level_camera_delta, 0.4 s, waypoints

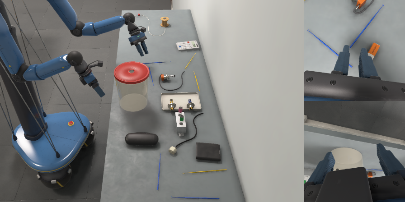R -282 996 1236, 39 92 9, -43 10 90, 94. L -51 998 1591, 40 82 -41, -79 9 -60, 24. Base. Camera 1096, 0 66 75, 100 0 0

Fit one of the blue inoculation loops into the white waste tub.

R500500500 L531549475516554507500
